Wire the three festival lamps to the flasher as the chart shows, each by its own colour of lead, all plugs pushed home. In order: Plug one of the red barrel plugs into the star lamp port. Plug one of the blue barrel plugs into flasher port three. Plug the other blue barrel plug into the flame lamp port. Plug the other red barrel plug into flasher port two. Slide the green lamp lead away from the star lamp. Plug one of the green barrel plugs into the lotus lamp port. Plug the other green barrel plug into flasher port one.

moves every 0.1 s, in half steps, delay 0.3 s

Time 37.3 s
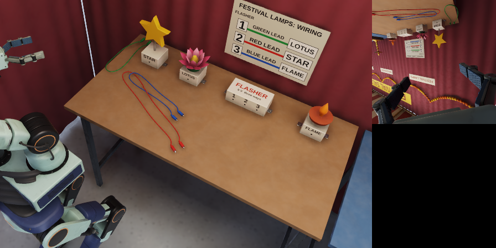C551 R374730522584507554446524580138e326701399

hold
B500499500
B501497501
B503493502
B504489502
B505486502
B506483503
B508480504
B509477505
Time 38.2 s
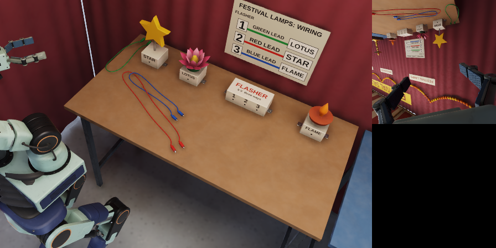C551 R377730521583507555445524580138e329701398

B510474506
B511472506
B511470506
B512468507
B513465507
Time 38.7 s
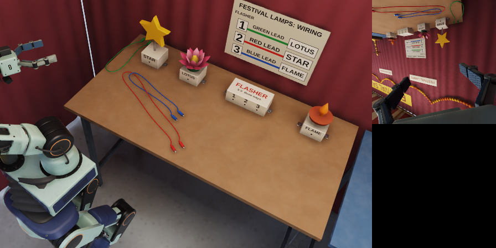C551 R387730517582507556444524579138e341701394

B514464507
B514463508
B514463508
B514462508
B515461508
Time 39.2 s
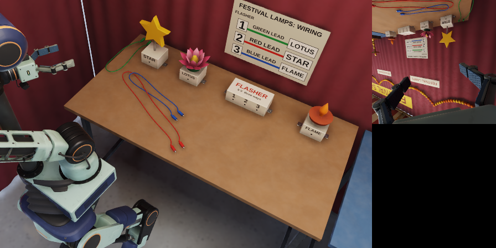C551 R404730512581507558442524578138e361701387

B515462508
B514462508
B514463507
B514464507
B513466507
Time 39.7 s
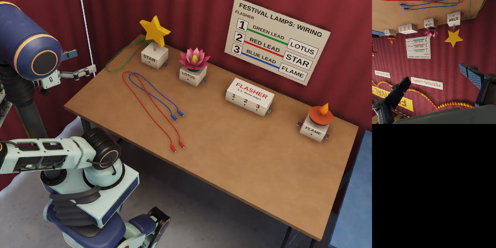C551 R423730506579507561440524576138e384701381

B512467507
B512469507
B512470506
B510473505
B509475505
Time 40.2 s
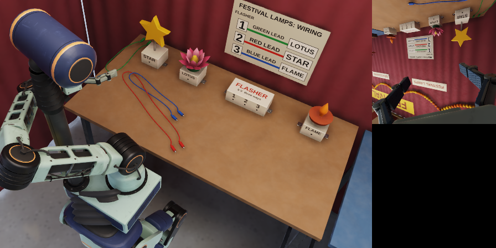C551 R441730501577507563437524574138e406701375

B508478505
B507481504
B506484503
B505488503
B504491502
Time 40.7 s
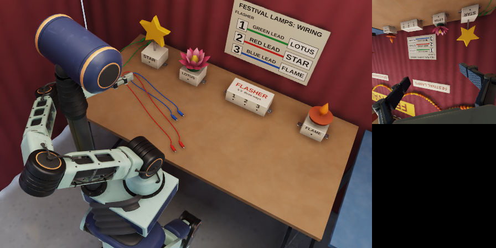C551 R454730498576507565436524573138e422701371

B502494501
hold
hold
hold
hold
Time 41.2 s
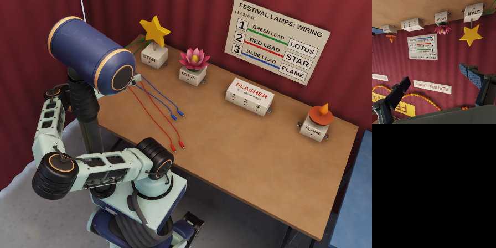C551 R460730497575507565435524572138e429701369

hold
R489504485502504510478
R476506466505508519460
R465508450506510527460
R459510443506514531460
